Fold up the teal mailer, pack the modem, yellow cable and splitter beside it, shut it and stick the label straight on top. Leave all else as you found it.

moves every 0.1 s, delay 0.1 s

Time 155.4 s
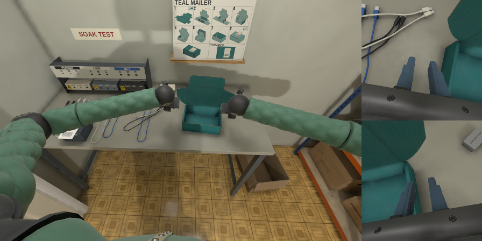C548 R568655406510579560599500484024e665596301 L485654415504584554600500492024e367610337 E510548

R528495492493513506540e507496492 L447505504486492499500e477487487
R528496493492515507538 L447507505486492499500e480488488
R528498494491516507500 L449509505486492499500e484490490
R528499497491516507500 L449511508486492499500e487492492
R528499500491516507500 L450513509486492499500
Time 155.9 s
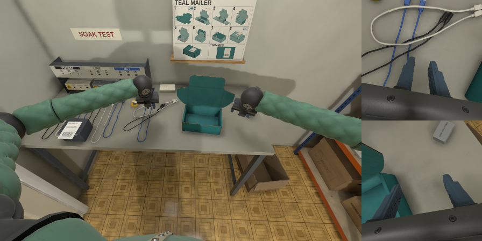C548 R583653403513588545591507459072e671593296 L456658417500595530600497507024e353602329 E510548

R528500504491516507500 L452513508486492499500
R527501508491516507500 L454512507486492499500
R524502512492516506500 L457511507486492500500
R521503517492516506500 L462509507488493500500
R517504521491516507500e485503520 L477506504492496500500
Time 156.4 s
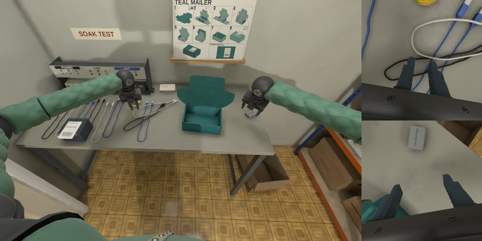C548 R597654408513596526573509432072e671593295 L431665422500600504598499522024e347599324 E510548

R514505522491515507500e482503523
R512503523492515507500e479505525
R509503523492516507500e477507525
R507504522492516507500e475507527
R505503520492515506500
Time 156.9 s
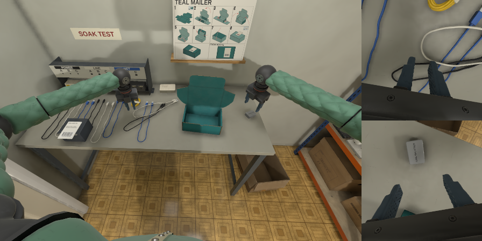C548 R603657420504600506549503413072e663594304 L427667422500600500597500524024e347598324 E510548

R502502511495509504500
R501500503
hold
hold
hold
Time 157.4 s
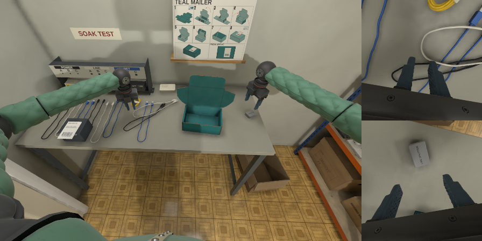C548 R604658425500600500539500408072e658596309 L428667422500600500597500524024e347598324 E510548

hold
L500499500
hold
hold
hold
L498510506500499500500
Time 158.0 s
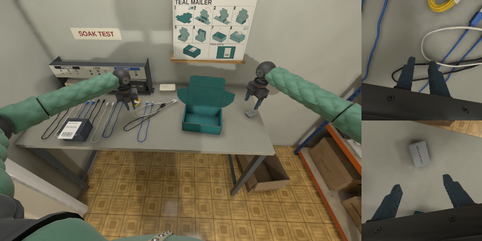C548 R604658425500600500539500408072e658596309 L427667422500600500597500524024e347598324 E510548

L496522512
L497527511e515512510
L498525507
L500521503501499500500
L500516500
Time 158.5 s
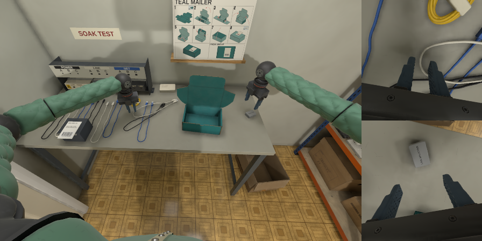C548 R604658425500600500539500408072e658596309 L426678427500600499597500525024e351602326 E510548

L500510498
L500504498
hold
hold
L501499500500500500476
hold
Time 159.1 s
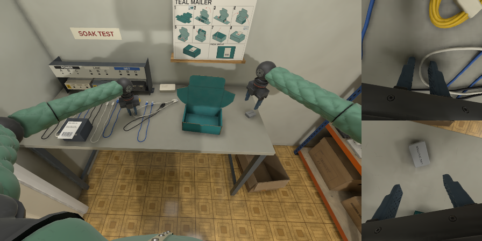C548 R604658425500600500539500408072e658595309 L426683427500600500597500526024e352604326 E510548

hold
hold
hold
hold
hold
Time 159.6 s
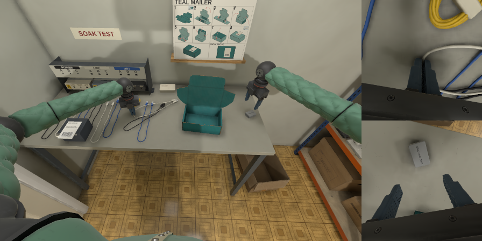C548 R604658425500600500539500408072e658596309 L426683427500600500597500526004e352604326 E510548

hold
L505484496499499503500
L510469492497496506500
L517458486496492508500
L524456480495489508500e515494518
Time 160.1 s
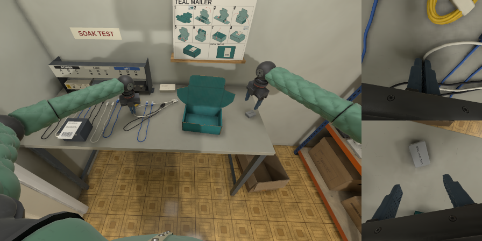C548 R604658425500600500539500408072e659595309 L427677426496600498596504528003e353603327 E510548

L530460476495486508500e518496519
L534464474495484507500e521500520
L536473474495482505500
L537478475496481503500
L537485476497481502500e522507515
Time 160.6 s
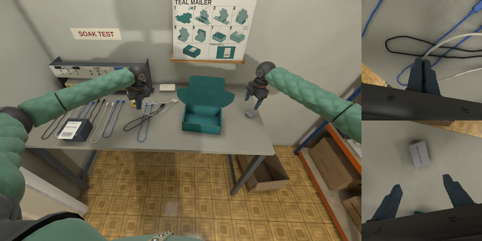C548 R604658425500600500539500408072e658596309 L443658415486598487584519551003e358601334 E510548

L537491476498481501500e518499516
L536497477499481500500e517502513
L536502477501481499500
L536509478502481499500
L536515478503481498500
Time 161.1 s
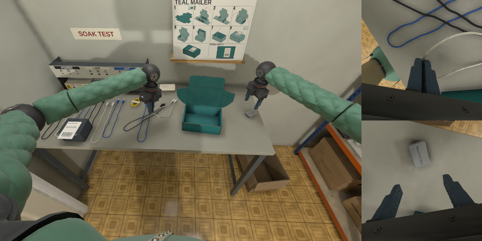C548 R604658425500600500539500408072e658596309 L463655403490598480560522577003e365603339 E510548

L537521478505482498500
L536527480507483498500
L534534482509485498500e517525496
L529539484510487498500e517527494
L522539488510490499500e516531489
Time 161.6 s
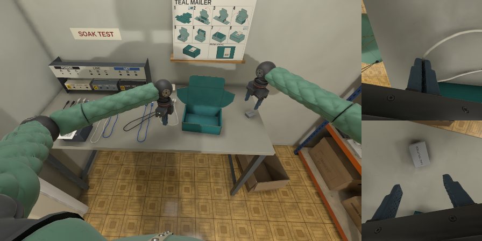C548 R604658425500600500539500408072e658596309 L482669392499599488533511594003e372616337 E510548

L513535492508494499500e513527489
L505519496505498499500
L501506498
L500499499501500500500
L500499499
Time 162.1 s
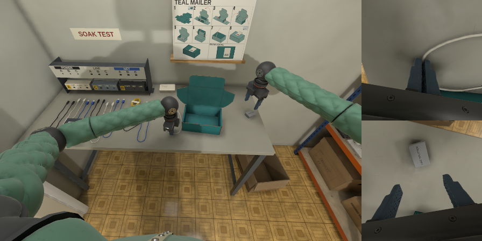C548 R604658425500600500539500408072e658596309 L489683389501600500523500597003e375625332 E510548

hold
L500498499500500500516
hold
hold
hold
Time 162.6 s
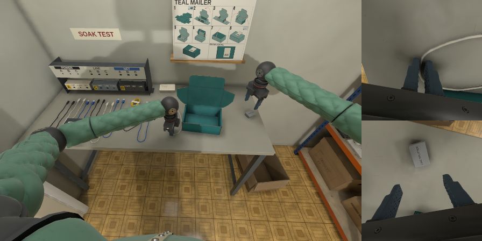C548 R604658425500600500539500408072e658596309 L489683389500600500523500597019e375625333 E510548

L499497499
L498486500
L495474502
L484468511
L472468523501499500500
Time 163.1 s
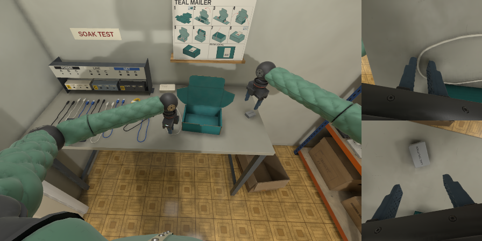C548 R604658425500600500539500408072e658596309 L487676390500600500523500597019e374623333 E510548

L468474533503497499500
L470481541506496498540e489484503
L473488546507496497540
L477493549507495497540
L482497550507495497540
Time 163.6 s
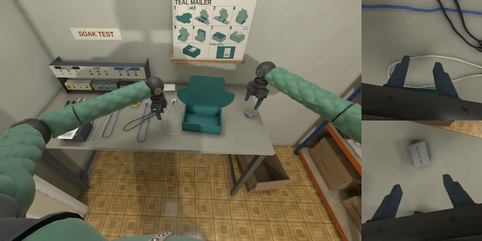C548 R604658425500600500539500408072e658596309 L471666411503600508517491598053e366614333 E510548

L487499552507495498536
L493500553507496498500e519500515
L499501554507496497500e524500518
L504502553507495497500e530503520
L509502554508495497500e535505521
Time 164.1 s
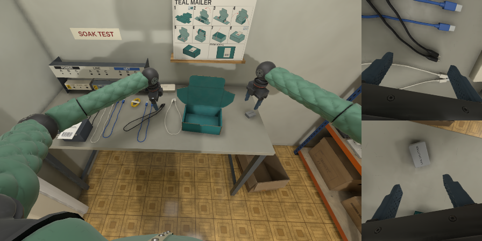C548 R604658425500600500539500408072e658596309 L466667440507598520508479597097e371613338 E510548

L512502550508496498500
L513502549508495498500
L514502545507495498500
L512502538507496498500e536502518
L508500524505497498500
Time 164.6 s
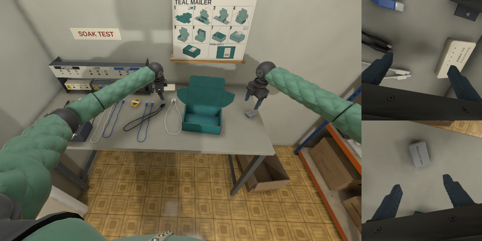C548 R604658424500600500539500408072e658596309 L472669466509594533498467594097e386615347 E510548

hold
L501499499501500500500
hold
hold
hold
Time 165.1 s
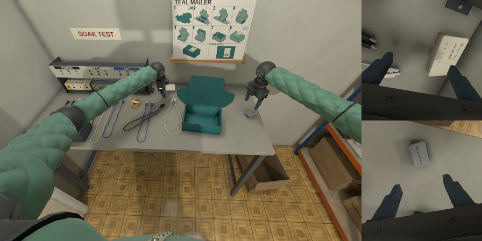C548 R604658424500600500539500408072e658596309 L473669470509593536496464593097e390615349 E510548

L502509514496500500500
L502518529492500500500
L503518535491500500500
L500511532491500500500
L499505526491500500500
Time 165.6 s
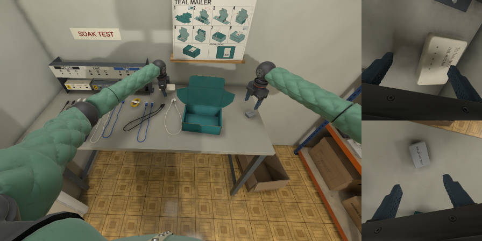C548 R604658424500600500539500408072e658596309 L473676482510596525496475597097e403613355 E510548

L499502519492500500500
L499503511492500500500
L499507503493500500500
L499507499
L499506498
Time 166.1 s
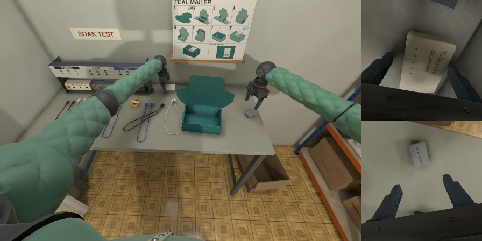C548 R603658424500600500539500408072e658595308 L473680490510599511496490599097e424606364 E510548

hold
hold
L500497498500500500460
L500498498500500500460
L500498499500500499460
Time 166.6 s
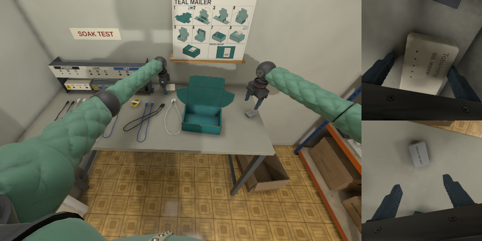C548 R604658424500600500539500408072e658595308 L473681490510599511496490599080e425607364 E510548

L499498499500500499460
L499498498500500500490
L499498498500500500490
L499498498500500500490
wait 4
L500492493
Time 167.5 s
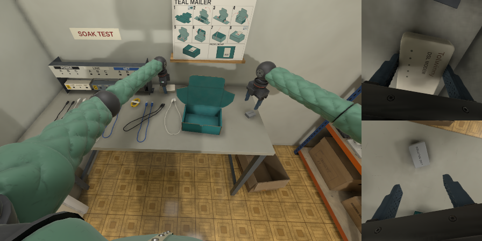C548 R604658424500600500539500408072e658595308 L473681490510599511496490599074e425607364 E510548

L499485485500501500500e494499500
L496483470499507500500e475505492
L493483456498515499500e464510487
L492481454498518500500e465507487
L492478460499518500500e472502490
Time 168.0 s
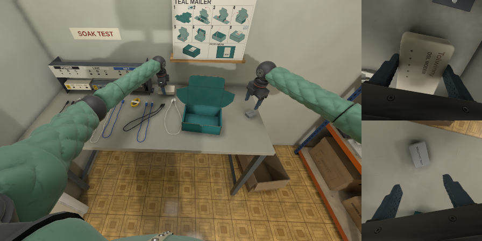C548 R603658424500600500539500408072e658595308 L472676478511599509507490599074e408610359 E510548

L493476462499519501500e476499492
L493478463499519501500e479498493
L495479462499518501500e479497492
L495479461499518501500e480496492
L496481460499519501500e482497492
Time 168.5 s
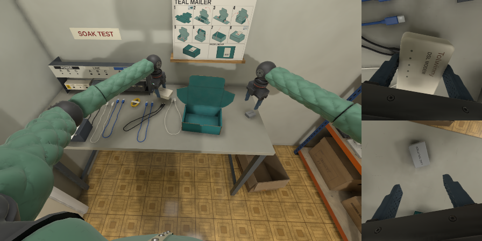C548 R604658424500600500539500408072e658595309 L469665458511599505540491591074e389609351 E510548

L498483459499519501500e483497492
L500485459499518501500
L502486458499518501500
L503488458499519501500
L505489457499519501500
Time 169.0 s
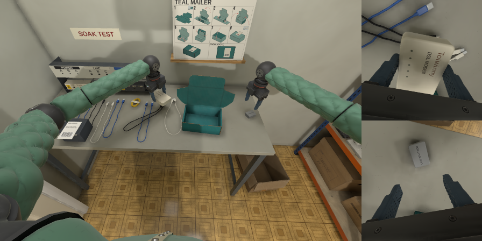C548 R604658424500600500539500408072e658596309 L469657436509600500568493573074e375607345 E510548

L510491459499518501500
L516493461500518501500e501499501
L524495465500519502500e509500507
L531495471499519502500e518503511
L537497478499519501500e528506516
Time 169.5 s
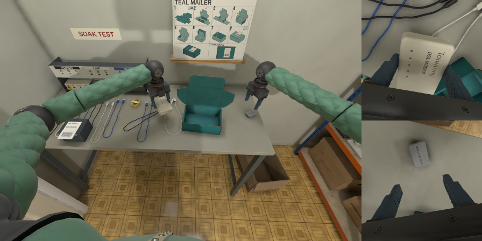C548 R604658425500600500539500408072e658596309 L476653416506600498589495545074e371606342 E510548

L540497486500518501500e533505518
L542500492500518501500e539505521
L542500496500518501500e541503521
L542501498500518501500e542503520
L543500498500518501500e544502520
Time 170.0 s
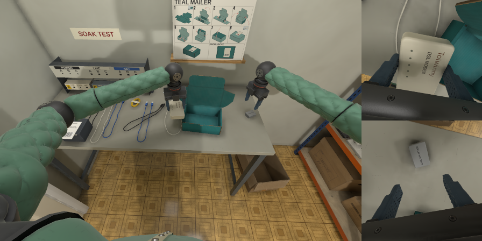C548 R604658425500600500539500408072e658596309 L497654410502600495599498512074e385607350 E510548

L540501499500516501500e543502517
L539500499500513501500e542501516
L535500499500507500500e538502512
L531500499e534503509
L517499499
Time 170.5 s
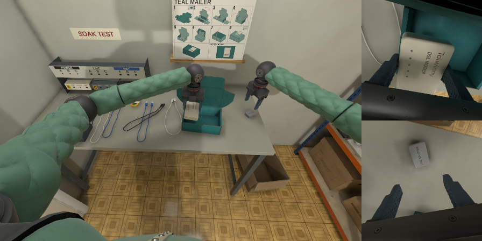C548 R604658424500600500539500408072e658595309 L519655410499600494599500486074e404608359 E510548

L504499499
hold
hold
hold
hold
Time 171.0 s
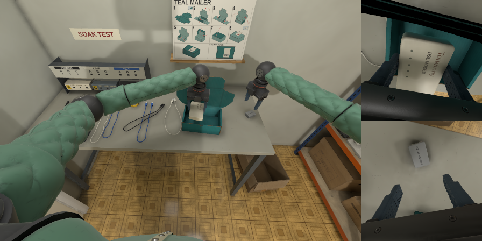C548 R603658424500600500539500408072e658596309 L523655410500600495599500486074e408608360 E510548

L499498499
hold
hold
L499517504501501500500
L500536509
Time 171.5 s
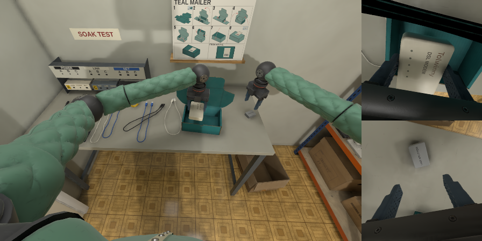C548 R603658424500600500539500408072e657596309 L523656410500600495599500486074e408608360 E510548

L500544508501501500500
L500539505502501499500
L499532502
L498524500
L499515499e509505500
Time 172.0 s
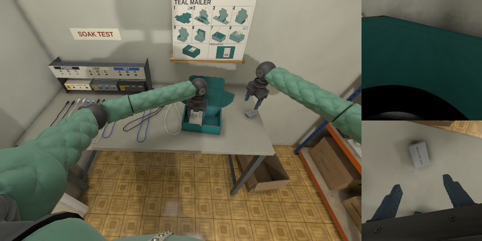C548 R603658424500600500539500408072e657596309 L524677413500600497599499484074e411616356 E510548

L499507499500500500510
L499502500501500500509
hold
hold
hold
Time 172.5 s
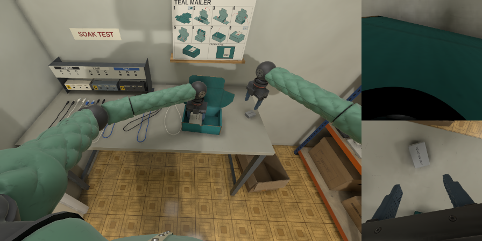C548 R603658424500600500539500408072e657596309 L524680414500600496599499484074e411617356 E510548

hold
L499498499
hold
hold
hold
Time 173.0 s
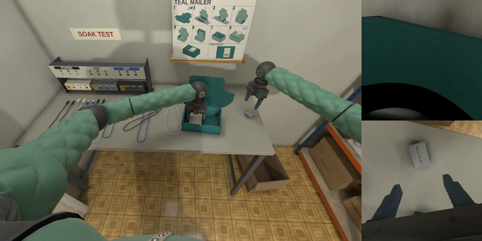C548 R603658424500600500539500408072e657596309 L524680413500600497599499484083e411617356 E510548

L498486498501500500500
L498473496502499500500
L498458495502499500500
L496450494
L485452498501500500500e489481507
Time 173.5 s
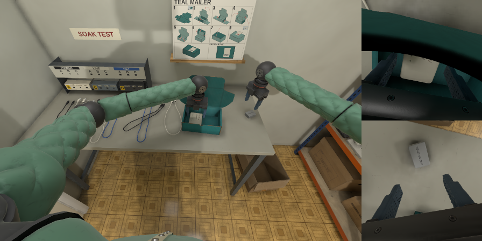C548 R603658424500600500539500408072e658596309 L523667412500600500599500485083e409614357 E510548

L471459502e478481503
L456472505e469486496
L448484506e464489491
L444494506
L445497506500501500507
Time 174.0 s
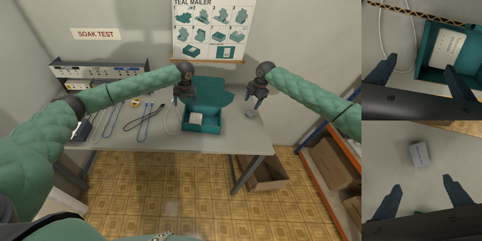C548 R603658424500600500539500408072e658595309 L504652414500600500599500485083e393605356 E510548

L444499507500502500500
L445500507499503500500
L446501509499503500500e470491485
L446501512500502500500e472490486
L447501516500502500500e477491488
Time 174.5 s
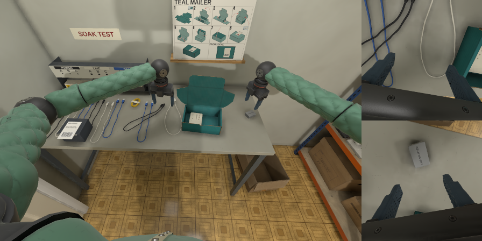C548 R604658424500600500539500408072e658596309 L474652418500600500598500481090e372600346 E510548

L448502519500502500500e481493489
L451503521500503500500
L451504524
L454504527501502500500
L455504529501503501500
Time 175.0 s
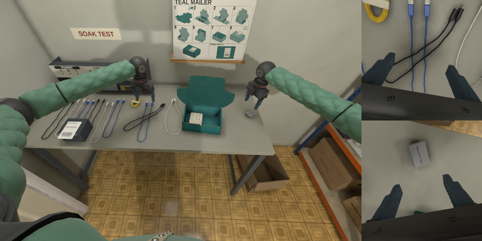C548 R604658425500600500539500408072e658596309 L447655430501600499597499477090e360595338 E510548

L457505530500503501500
L460505530500502500500e507498507
L462504529501502500500e508497508
L468503524501502500500e509499508
L480501514501502501500
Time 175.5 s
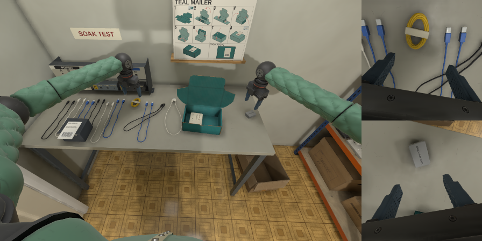C548 R604658424500600500539500408072e658596309 L424658446501600499596499472090e357592337 E510548

hold
hold
hold
hold
hold
hold
